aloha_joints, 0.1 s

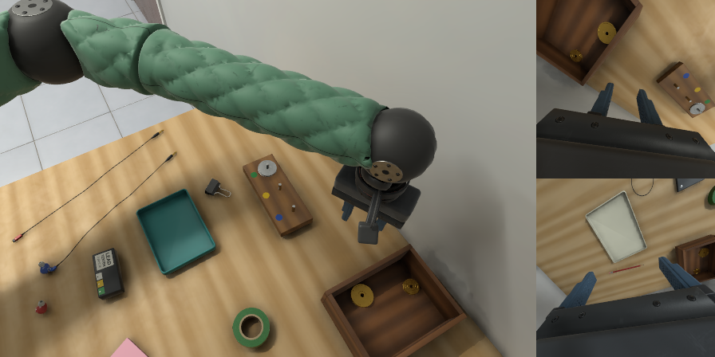R joints 96 52 -86 96 -86 98 -136, 823 -334 260, 0 0 -100, 0 100 0, 110. L joints 86 23 -86 70 84 -88 83, 972 81 113, 3 -1 -100, -59 80 -3, 42. Torso joints 613. Base. Camera 735 -101 655, 19 49 -85, 94 -35 0
[1.499, 0.404, -1.504, 1.215, 1.474, -1.541, 1.446, 0.38, 1.670, 0.912, -1.493, 1.673, -1.502, 1.715, -2.374, 1.00, 0.613, 0.000, 0.000, 0.000]

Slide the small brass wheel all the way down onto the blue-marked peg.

[1.505, 0.336, -1.513, 1.148, 1.455, -1.533, 1.292, 0.38, 1.671, 0.912, -1.492, 1.673, -1.502, 1.715, -2.373, 1.00, 0.613, 0.000, 0.000, 0.000]
